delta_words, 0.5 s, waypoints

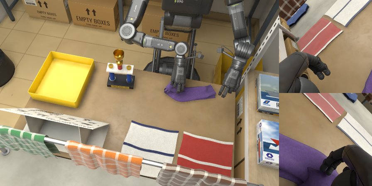R 233 1144 771, -1 100 -5, -9 -5 -99, 30, tips 15 24 124, 23 69 125, 6 70 125, -10 40 66, -21 39 60. L 435 1047 692, 0 100 0, 41 0 91, 44, tips 15 -17 124, 24 -76 125, 6 -76 125, -10 -40 66, -21 -39 59. Base. Camera 1173, 1 84 54, 100 -1 0

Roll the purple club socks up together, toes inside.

R down 10 tipaway 0 close 5t500504500i500496500m500496500r500500500l500500500 L right 0 open 1t500500501i500501500m500500500r500500500l500500499 B500500500
